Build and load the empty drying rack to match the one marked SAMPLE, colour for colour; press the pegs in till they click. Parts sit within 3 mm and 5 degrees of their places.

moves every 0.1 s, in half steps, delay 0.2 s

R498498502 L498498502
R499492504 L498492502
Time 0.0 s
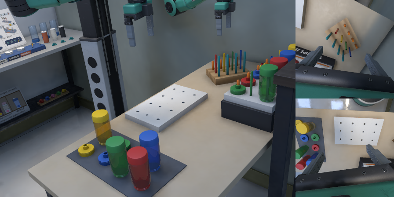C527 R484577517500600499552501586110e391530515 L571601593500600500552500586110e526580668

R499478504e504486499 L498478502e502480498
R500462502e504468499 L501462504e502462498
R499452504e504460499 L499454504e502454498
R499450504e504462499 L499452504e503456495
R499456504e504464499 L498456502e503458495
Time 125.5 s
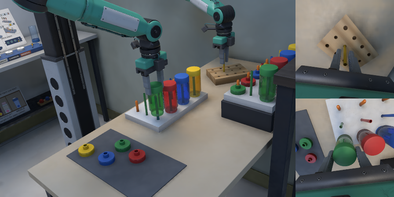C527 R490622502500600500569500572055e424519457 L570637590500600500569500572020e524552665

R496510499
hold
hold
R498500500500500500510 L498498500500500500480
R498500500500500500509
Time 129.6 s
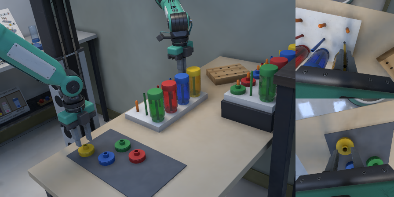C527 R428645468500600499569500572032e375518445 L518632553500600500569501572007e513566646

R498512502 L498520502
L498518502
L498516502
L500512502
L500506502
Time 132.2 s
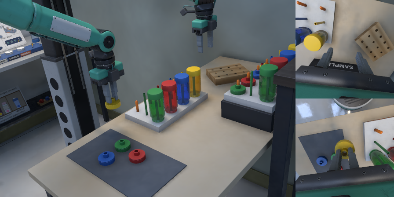C527 R456621501500600499569500572018e400518448 L550608565500600500569500572060e528552656

R566486575 L527510511
R564486575
R562486576
R564486575 L496496501
R564486575
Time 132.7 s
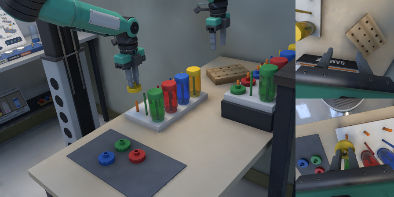C527 R474618522500600499569500572018e423524459 L560610568500600500569500572060e529550656

R564486575 L498498500
R564488575
R564490575
R564496575
R561506574
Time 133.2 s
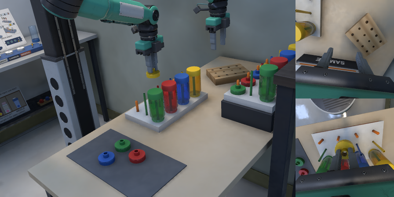C527 R493615543500600499569501572018e442527476 L560609569500600500569500572060e529550657

R556526569
R548546558
R530558537
R513558516
R503536504
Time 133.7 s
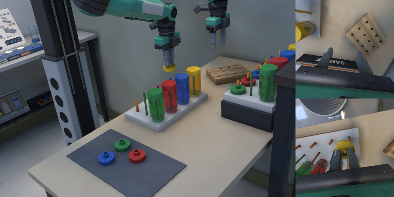C527 R509622561499600499569501572018e454534496 L560609569500600500569500572060e529550656

hold
hold
hold
hold
hold
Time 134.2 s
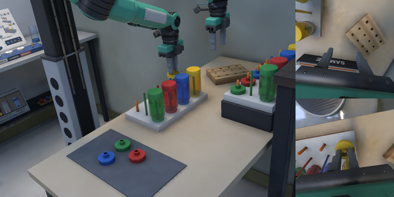C527 R510629562500600499569500572018e453537499 L559609568500600500569500572060e529550656

R495498497 L496498499
L495498497
hold
hold
hold
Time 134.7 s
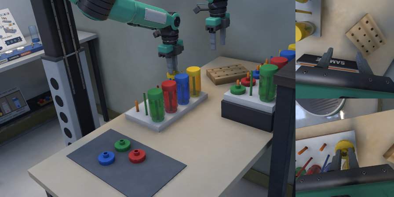C527 R510629562500600499569500572018e453536499 L559610568500600500569500572060e529550656

R498506498
R497514496 L496496501
R496520499
R496524501
R498530500
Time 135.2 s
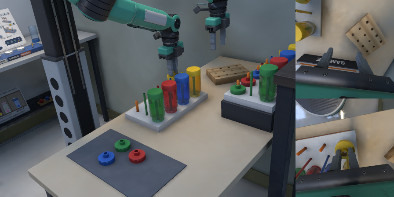C527 R510632562500600499569500572018e453538500 L559609568500600500569500572060e529550656

R498534500
R498536500
R496532499500500498500
R498524498
R498516500
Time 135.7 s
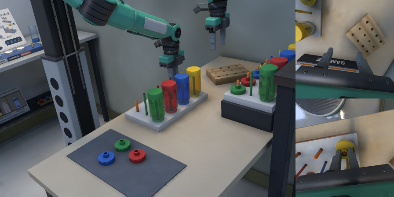C527 R510642562500600499569500572018e452542504 L559609568500600500569500572060e529550656

hold
R496500501
hold
hold
R498500498500500500510
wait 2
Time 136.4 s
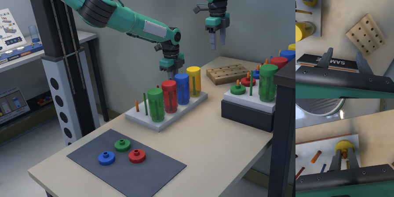C527 R510644562501600499569500572018e451543506 L559609568500600500569500572060e529550656

hold
R496482501
R496456501
R492434491
R485420476
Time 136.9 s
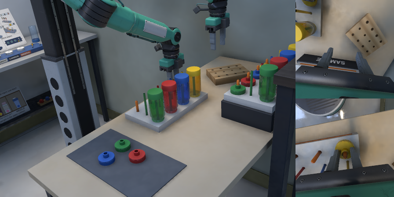C527 R510641562501600499569500572028e452541503 L559609568500600500569500572060e529550656

R471424455500500502504
R456444433
R450464420
R446476413
R444482411
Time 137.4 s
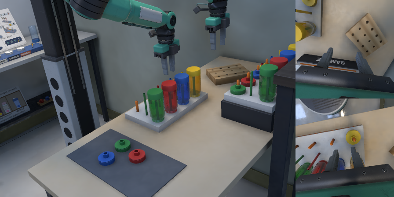C527 R503624550501600499569500572032e446531483 L559609568500600500569500572060e529550656

R444486413 L498498500
R446488413
R444488411
R444488411
R444488413
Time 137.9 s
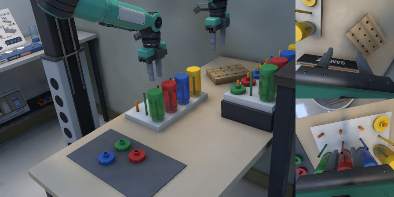C527 R489619526501600499569500572032e429523462 L559609568500600500569500572060e529550656

R444488411
R446486411
R446488413
R446488413
R444488413
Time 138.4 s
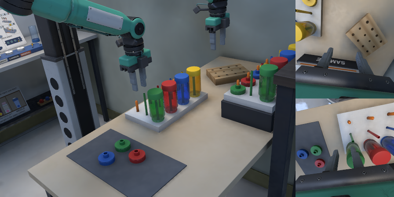C527 R474616501500600499569500572032e409515449 L559609568500600500569500572060e529550656

R444488411
R446488413
R446490413
R446498413
R447508415
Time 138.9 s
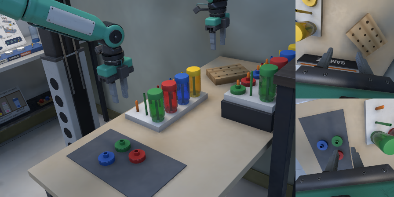C527 R459613476500600499569500572032e387507442 L559609568500600500569500572060e529550656

R452530422
R459556437
R471576457
R488590480e533546512
R497590496e542548514
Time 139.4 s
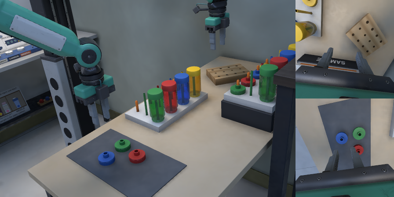C527 R446625454500600500569500572032e377509442 L559609568500600500569500572060e529550656

R500576502
R498552502
R496522503
hold
R498496502
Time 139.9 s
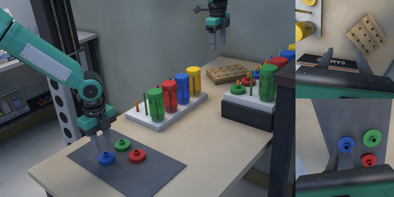C527 R446643453500600500569500572032e384518445 L559609568500600500569500572060e529550656

hold
hold
hold
R501498504
hold
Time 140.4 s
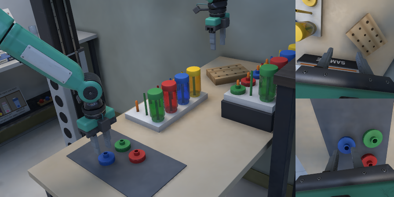C527 R446642453500600499569500572032e384518445 L559609568500600500569500572060e529550656

hold
hold
R501512506
R502526510
R499528506
R500524502
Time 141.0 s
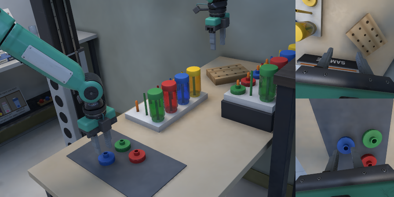C527 R446645455500600500569500572032e385521446 L559609568500600500569500572060e529550656

R498514502
hold
hold
hold
R500498500500500500468
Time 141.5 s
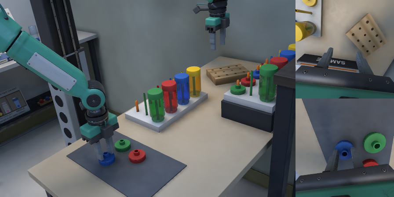C527 R446649455500600500569500572032e387523447 L559609568500600500569500572060e529550656

hold
hold
R498498502
R498492502
R498470502
R498442502
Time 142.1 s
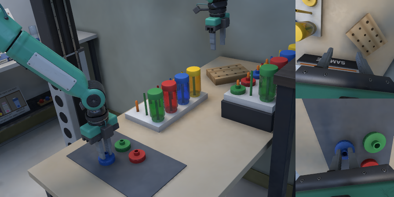C527 R446649455500600500569500572017e387523447 L559609568500600500569500572060e529550656

R502418508
R505406515
R517410537
R530424559e517472493
R542442577e536484497
